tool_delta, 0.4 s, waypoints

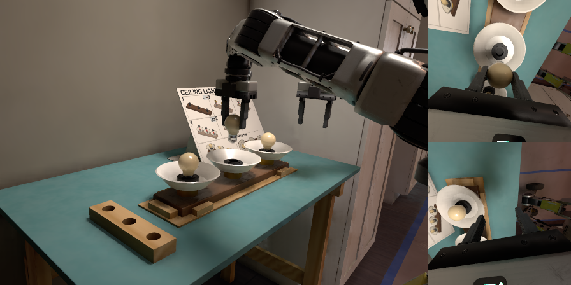R 319 170 970, 0 100 0, 86 0 -51, 66. L 66 171 883, 1 100 -1, 78 -1 -63, 50. Base. Camera 367, 1 25 97, 100 -6 0

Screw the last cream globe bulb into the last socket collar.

R500500500 L518499534501500479492
